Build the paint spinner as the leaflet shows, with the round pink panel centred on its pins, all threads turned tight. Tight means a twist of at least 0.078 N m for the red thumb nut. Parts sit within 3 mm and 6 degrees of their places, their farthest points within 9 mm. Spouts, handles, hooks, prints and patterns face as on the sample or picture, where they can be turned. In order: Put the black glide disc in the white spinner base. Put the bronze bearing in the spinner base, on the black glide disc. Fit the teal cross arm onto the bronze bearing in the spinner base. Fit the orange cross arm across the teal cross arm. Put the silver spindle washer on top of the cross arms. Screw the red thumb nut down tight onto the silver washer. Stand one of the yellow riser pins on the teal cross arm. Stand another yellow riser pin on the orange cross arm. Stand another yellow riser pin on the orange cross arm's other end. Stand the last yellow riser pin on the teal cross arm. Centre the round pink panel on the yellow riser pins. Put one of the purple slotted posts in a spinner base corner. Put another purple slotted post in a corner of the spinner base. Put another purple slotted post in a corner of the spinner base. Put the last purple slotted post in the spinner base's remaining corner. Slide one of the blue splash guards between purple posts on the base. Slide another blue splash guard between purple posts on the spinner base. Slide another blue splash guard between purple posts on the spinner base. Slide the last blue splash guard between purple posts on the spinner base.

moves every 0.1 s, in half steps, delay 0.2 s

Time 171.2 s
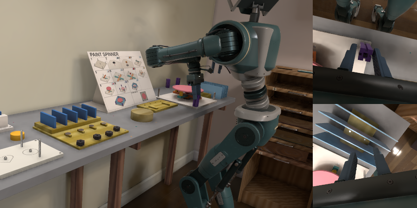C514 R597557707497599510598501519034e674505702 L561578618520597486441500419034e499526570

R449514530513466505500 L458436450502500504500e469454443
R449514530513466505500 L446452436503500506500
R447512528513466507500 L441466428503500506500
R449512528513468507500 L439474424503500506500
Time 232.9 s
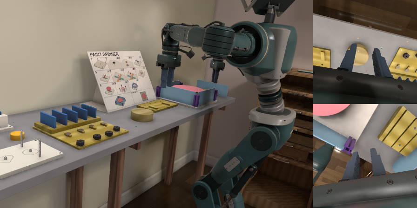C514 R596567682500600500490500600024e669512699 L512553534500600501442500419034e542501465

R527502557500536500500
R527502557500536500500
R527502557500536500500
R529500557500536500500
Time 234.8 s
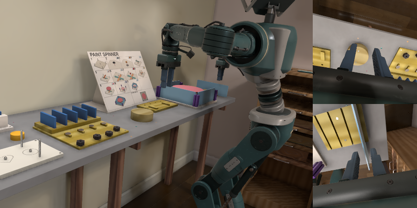C514 R611568714499600500557500582024e683507694 L512553534500600500442500419034e542501465

R487506508500502500490
R472514517
R461518525
R459522525e456512517
R472532517
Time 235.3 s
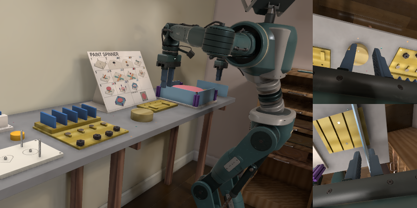C514 R607570717499600500558501581014e677509696 L512553534500600500442500419034e542501465

R485540510
R496540504
R498528502
R500514500
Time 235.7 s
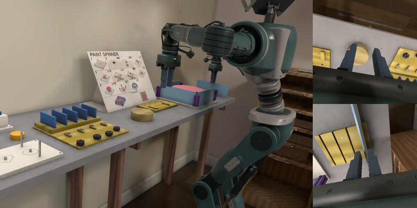C514 R601578720500600500558500581014e672512698 L512553534500600500442500419034e542501465

hold
R500500500
hold
R500500500500498500486
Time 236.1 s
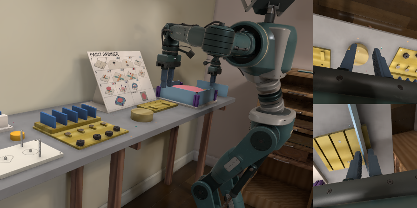C514 R601581720499600500558500581014e672512698 L512553534500600500442500419034e542501465

hold
hold
hold
hold
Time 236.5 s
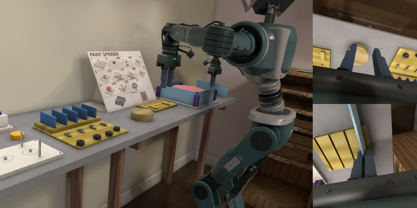C514 R601581720499600500557500582002e672512698 L512553534500600500442500419034e542501465

hold
R500484500
R498464498
R491442489
R479428476500502500500
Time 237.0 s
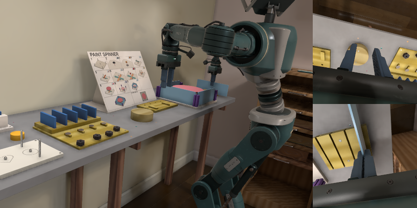C514 R601577720500600500557500582002e672511698 L512553535500600500442500419034e542501465

R461434456
R447450442
R442464434
R440474430
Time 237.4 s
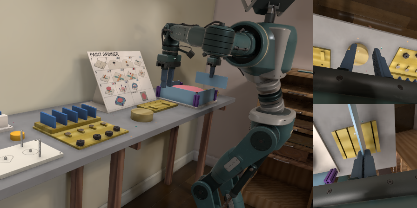C514 R593563711499600500558500581002e668510699 L512553534500600500442500419034e542501465

R438482429500502500500e439500511
R436488429e430504508
R436496429e428508504
R440504432
